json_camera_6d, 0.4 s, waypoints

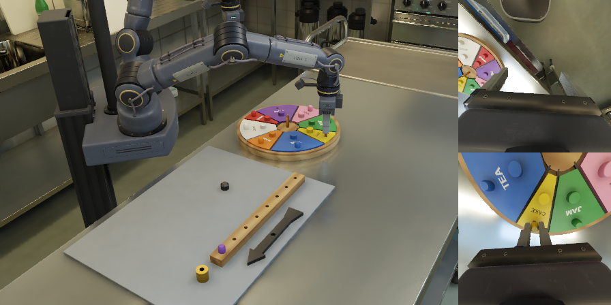R 307 -78 1551, 6 85 52, 20 -52 83, 17. L 11 -402 1784, 6 85 52, -17 -51 85, 110. Base. Camera 1666, -6 -85 -52
{"right": {"position": [0.307, -0.078, 1.551], "rotation": [-0.977, -0.060, 0.204, 0.204, -0.521, 0.828], "gripper": 0.017}, "left": {"position": [0.011, -0.402, 1.784], "rotation": [-0.984, 0.134, -0.113, -0.167, -0.508, 0.845], "gripper": 0.110}, "base": [0.000, 0.000, 0.000]}

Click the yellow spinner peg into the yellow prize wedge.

{"right": {"position": [0.307, -0.068, 1.557], "rotation": [-0.977, -0.060, 0.204, 0.204, -0.523, 0.828], "gripper": 0.000}, "left": {"position": [0.011, -0.402, 1.784], "rotation": [-0.984, 0.135, -0.113, -0.167, -0.508, 0.845], "gripper": 0.110}, "base": [0.000, 0.000, 0.000]}
